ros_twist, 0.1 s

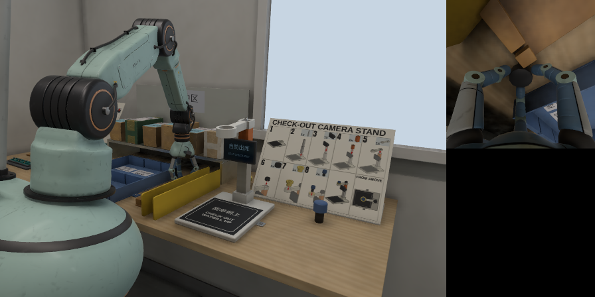R 527 172 20, 0 0 -100, -39 92 0, 42, tips 0 -28 147, 26 15 147, -25 14 147. Base. Camera -420 -565 420, 84 49 -23, 51 -86 3

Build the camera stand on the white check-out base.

twist: {linear: {x: 0.000, y: 0.000, z: -0.006}, angular: {x: 0.00, y: 0.00, z: 0.00}}
gripper: {position: 0.023}
thumb: {thumb_x: 0.000, thumb_y: 0.057, thumb_z: -0.024}
index: {index_x: -0.057, index_y: -0.035, index_z: -0.030}
middle: {middle_x: 0.066, middle_y: -0.035, middle_z: -0.029}
cmd_vel: {linear: {x: 0.000, y: 0.000}, angular: {z: 0.00}}
